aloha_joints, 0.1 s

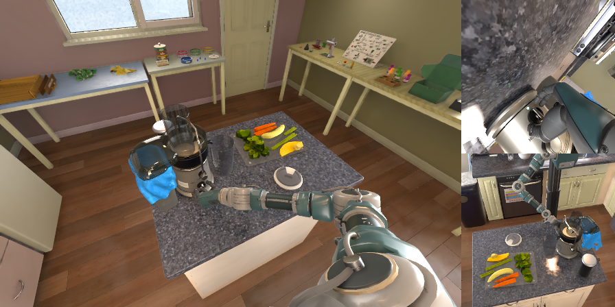R joints 27 51 -64 92 7 -4 -56, 582 -153 63, 97 1 -24, -10 91 -39, 44, tips 14 17 124, 24 76 125, 6 76 125, -10 40 65, -22 39 60. Torso joints 914. Base. Head -28 45. Camera 125 -43 724, 62 -33 -71, -47 -88 0
[0.477, 0.883, -1.109, 1.610, 0.121, -0.061, -0.972, 0.46, 0.014, 0.017, 0.124, 0.024, 0.076, 0.125, 0.006, 0.076, 0.125, -0.010, 0.040, 0.065, -0.022, 0.039, 0.060, 0.914, 0.000, 0.000, 0.000, -0.493, 0.784]

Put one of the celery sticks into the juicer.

[0.450, 0.891, -1.087, 1.632, 0.113, -0.068, -0.975, 0.46, 0.014, 0.016, 0.124, 0.024, 0.076, 0.125, 0.006, 0.076, 0.125, -0.010, 0.040, 0.065, -0.022, 0.039, 0.060, 0.914, 0.000, 0.000, 0.000, -0.494, 0.784]
